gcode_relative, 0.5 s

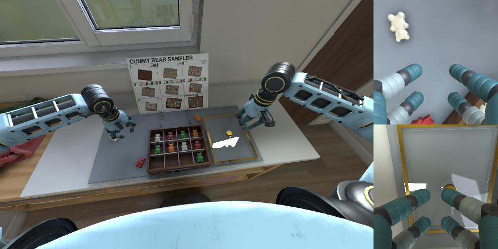R 395 -294 159, 0 0 -100, 0 100 0, 11, tips 19 -13 131, 19 14 131, -19 14 131, -19 -14 131. L 451 240 108, 12 7 -99, 58 -81 2, 29, tips 19 22 131, 19 -23 131, -19 -22 131, -19 22 131. Base. Camera 124 -9 593, 56 -6 -83, -11 -99 0

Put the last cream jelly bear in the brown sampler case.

T1 G91 G1 X0.0 Y0.4 Z0.1 A0.0 B0.0 C0.0 S11.0
T2 G91 G1 X30.0 Y84.5 Z-37.7 A-2.5 B3.7 C8.7 S29.8
T2 M100 (thumb) 0.0 0.9 0.0
T2 M100 (middle) 0.0 -1.3 0.1
